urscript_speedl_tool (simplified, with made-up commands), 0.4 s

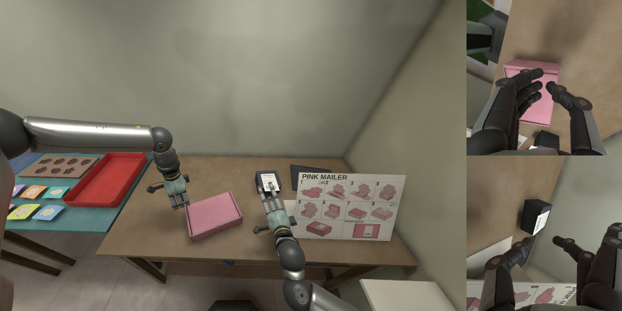R 166 592 359, 1 36 93, -39 -86 33, 33, tips 0 -29 145, 23 100 131, 0 22 146, -23 103 129. L -217 580 362, 3 99 -10, -37 11 92, 5, tips 0 12 145, 23 -10 146, 0 -10 146, -23 -11 147. Base. Head 0 41. Camera 732, 0 66 75, 100 0 0

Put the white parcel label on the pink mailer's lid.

right: speedl(in_tool([-0.036, -0.021, 0.044, -0.04, -0.38, 0.68]), a=5)
right: rq_move(203)
right: set_thumb([0.000, 0.009, 0.001])
right: set_index([0.000, -0.002, 0.002])
right: set_middle([0.000, -0.005, 0.001])
right: set_ring([0.000, 0.000, -0.003])
left: speedl(in_tool([0.000, 0.000, 0.000, 0.00, 0.00, 0.00]), a=5)
left: rq_move(244)
left: set_thumb([0.000, 0.000, 0.000])
left: set_index([0.000, 0.000, 0.000])
left: set_middle([0.000, 0.000, 0.000])
left: set_ring([0.000, 0.000, 0.000])
set_base([0.000, 0.000, 0.000])
set_head([0.00, 0.00])
